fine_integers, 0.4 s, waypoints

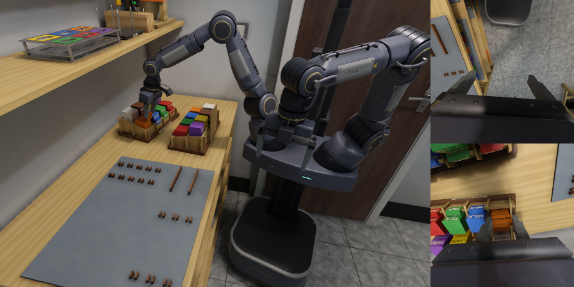R 230 -660 140, 2 -20 -98, 100 9 0, 41. L 445 -33 267, 0 0 -100, 0 100 0, 110. Base. Camera 981 15 655, -75 -34 -57, -44 90 5
23049,-65966,14008,20070,22034,-2049,4113,44454,-3339,26724,-4,-31399,-19,11000,0,0,0

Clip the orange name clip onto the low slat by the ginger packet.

22368,-66485,9709,20112,21986,-2169,3532,44477,-3341,26715,-3,-31402,-17,11000,-2,-1,-1
